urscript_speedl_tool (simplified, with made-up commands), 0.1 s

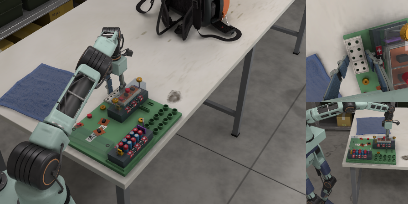R -159 1165 1396, 1 100 0, 83 -1 -56, 53. Base. Camera 2066, 0 66 75, 100 0 0

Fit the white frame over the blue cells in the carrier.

speedl(in_tool([0.000, 0.000, 0.000, 0.00, 0.00, 0.00]), a=5)
rq_move(173)
set_base([0.000, 0.000, 0.00])
